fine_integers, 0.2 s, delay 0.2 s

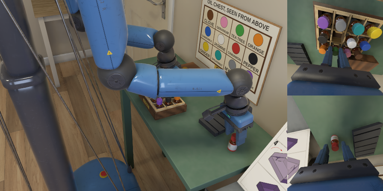R 454 -328 63, 21 0 -98, 0 100 0, 42. L 382 -31 72, 21 0 -98, 0 100 0, 20. Base. Camera -34 -762 657, 30 75 -59, 92 -38 -1
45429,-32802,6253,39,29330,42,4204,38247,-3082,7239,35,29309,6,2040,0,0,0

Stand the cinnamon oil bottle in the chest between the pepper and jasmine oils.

45461,-32815,6191,39,29331,43,41,38292,-3083,7135,33,29304,-16,3540,-9,-5,0
